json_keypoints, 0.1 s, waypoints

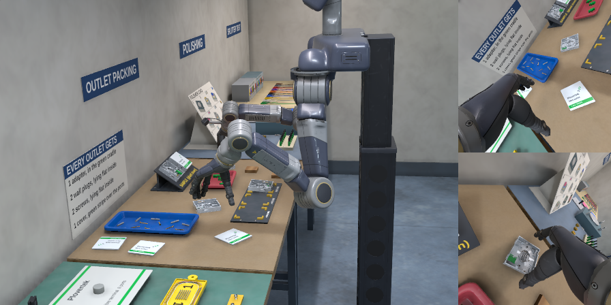R 500 -431 62, 0 0 -100, 39 -92 0, 96, tips 15 -13 123, 24 106 124, 7 106 125, -10 40 66, -21 39 60. L 354 359 165, 0 0 -100, -87 50 0, 96, tips 15 12 123, 21 -106 124, 4 -106 125, -13 -107 122, -28 -104 102. Base. Camera -10 1887 756, 20 -94 -28, -98 -19 -4
{"right": {"points": [499.8, -431.0, 182.4, 476.9, -377.2, 62.7, 522.6, -483.8, 62.2], "thumb": [14.7, -12.5, 122.8], "index": [23.8, 105.7, 124.3], "middle": [6.7, 106.4, 125.3], "ring": [-9.7, 40.1, 65.8], "little": [-21.3, 39.4, 59.9]}, "left": {"points": [354.3, 359.6, 285.0, 303.8, 388.3, 165.0, 404.3, 330.4, 165.0], "thumb": [15.1, 12.1, 123.1], "index": [21.1, -105.7, 124.2], "middle": [4.0, -106.2, 125.3], "ring": [-12.5, -106.9, 121.6], "little": [-28.1, -104.4, 102.2]}, "base": [0.0, 0.0, 0.000]}

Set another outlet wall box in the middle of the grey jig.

{"right": {"points": [503.5, -438.0, 149.6, 480.1, -384.5, 29.8, 526.6, -490.8, 29.5], "thumb": [14.7, -11.8, 123.1], "index": [23.7, 105.4, 124.7], "middle": [6.6, 106.6, 125.3], "ring": [-9.7, 40.0, 65.5], "little": [-21.2, 39.5, 59.5]}, "left": {"points": [354.1, 360.1, 284.8, 304.0, 388.8, 164.6, 404.4, 330.7, 164.9]}, "base": [-0.5, 0.1, 0.000]}
